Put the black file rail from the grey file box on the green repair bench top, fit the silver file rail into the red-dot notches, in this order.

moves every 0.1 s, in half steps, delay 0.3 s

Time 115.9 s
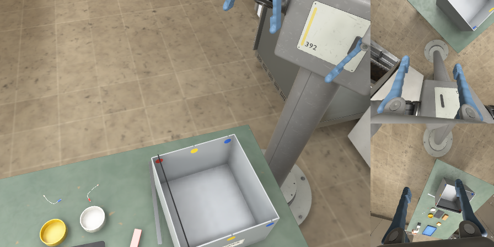C553 R542613417500600500575500434124e488579473 L598625366500600500425500566124e662586319

hold
R495506489500508500500
R484516472499520498490
R470532448496536498500
R456546426496550498473
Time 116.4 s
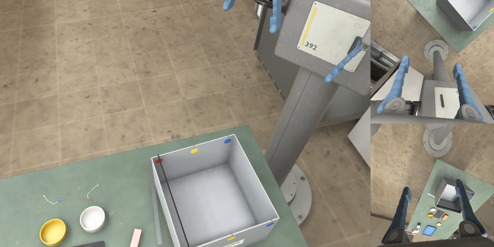C553 R542613417500600500575500434124e488579473 L598625366500600500425500566124e662586319

R446556408495562496500
R439562396495570496468
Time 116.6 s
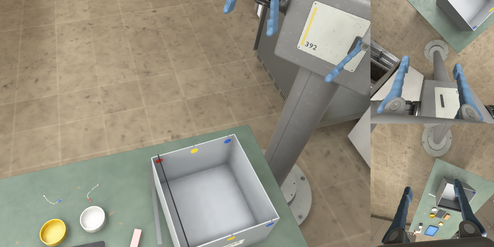C553 R541614415500600500570499429114e487579472 L598625366500600500425500566124e662586319

R436566391492576496500
R436568388492578496467
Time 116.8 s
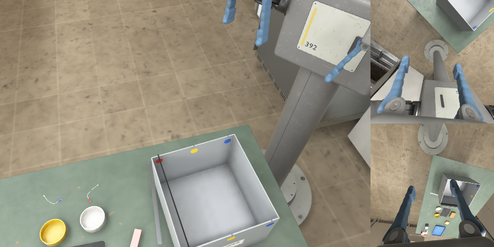C553 R537618409501600499559498420090e486581470 L598625366500600500425500566124e662586319

R435570387491578494500
R435570387492578493467
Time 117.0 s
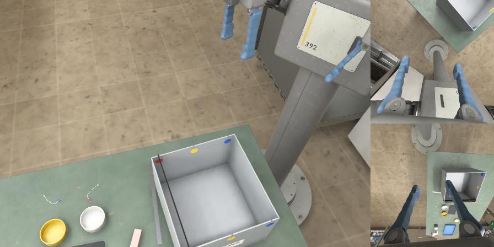C553 R534621403502600498547497412074e485585467 L598625366500600500425500566124e662586319

R435568387492578493500
R435568387494578492483
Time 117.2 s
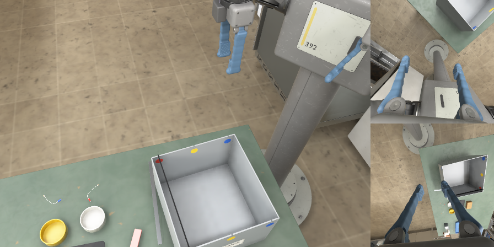C553 R527628391503600495521495402041e484589463 L598625366500600500425500566124e662586319

R433568388494578492500
R433570388493576490500
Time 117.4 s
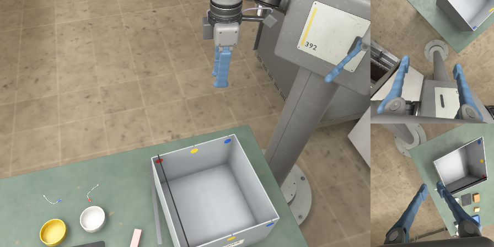C553 R522634382504600493500493400017e483593459 L598625366500600500425500566124e662586319

R433570388493576490500e507562438
R436570388495578489500e510564436
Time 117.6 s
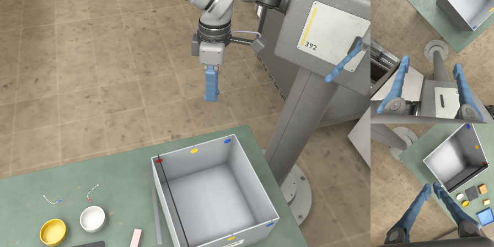C553 R517639373504600491478492403007e483597454 L598625366500600500425500566124e662586319

R436572388495578489500
R437574390495578486500
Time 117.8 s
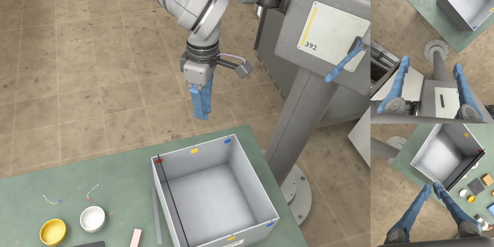C553 R511645364505599489457492410007e483601449 L598625366500600500425500566124e662586319

R438574392493576488500
R440576398495572486500
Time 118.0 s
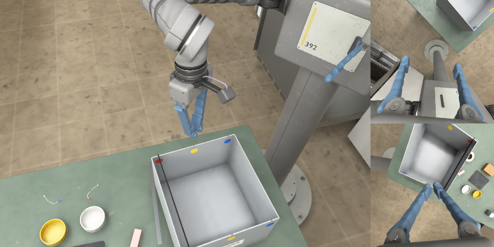C553 R506651355506599487439493421007e484606444 L598625366500600500425500566124e662586319

R453574418496560491500
R467568445497542492500
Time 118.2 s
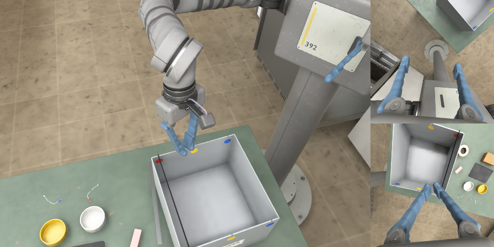C553 R501657346507599485423496437007e485610438 L598625366500600500425500566124e662586319

R483552470498526497500
R492532486
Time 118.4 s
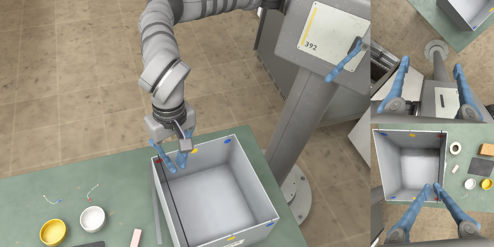C553 R496663338508598483412499453007e488615432 L598625366500600500425500566124e662586319

R498516494
hold
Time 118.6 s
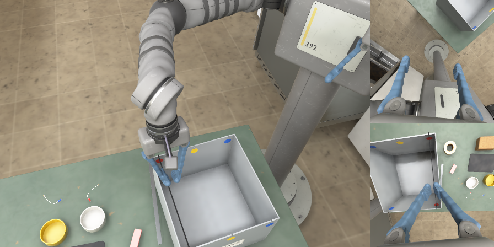C553 R494667334507598482407500462007e490618428 L598625366500600500425500566124e662586319

R500502500498500501500
hold
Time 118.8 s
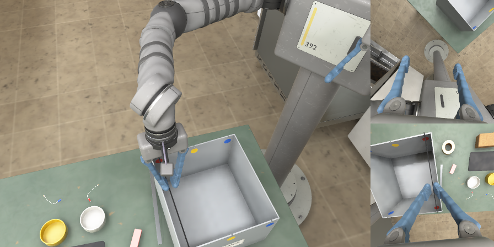C553 R493671333507598481406501467007e490621427 L598625366500600500425500566124e662586319

hold
hold
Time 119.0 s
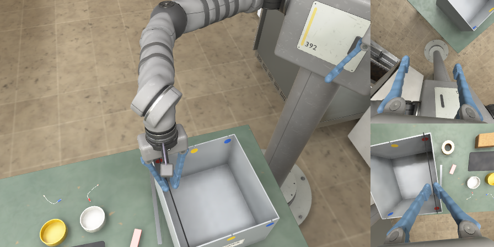C553 R493671333507598481405500467007e490621427 L598625366500600500425500566124e662586319

R501520502
R502538503
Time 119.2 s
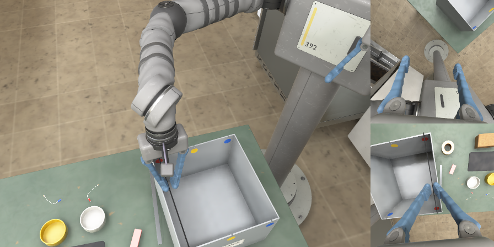C553 R493671333507598481405500467007e490621428 L598625366500600500425500566124e662586319

R501548504
R500544503
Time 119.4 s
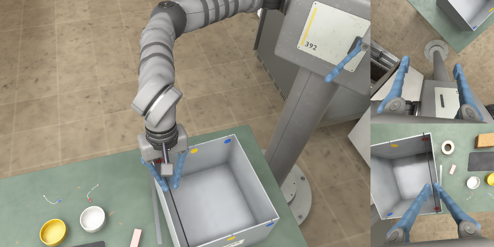C553 R493671333507598481406500467007e490621428 L598625366500600500425500566124e662586319

R501534502
R500528500
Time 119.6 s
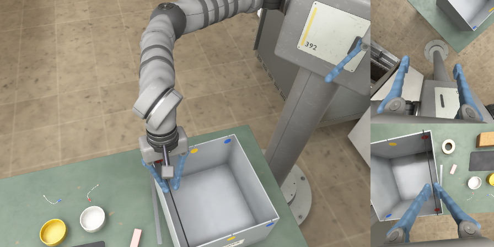C553 R493675333507598481406500467007e490623428 L598625366500600500425500566124e662586319

R500522500
R500520500
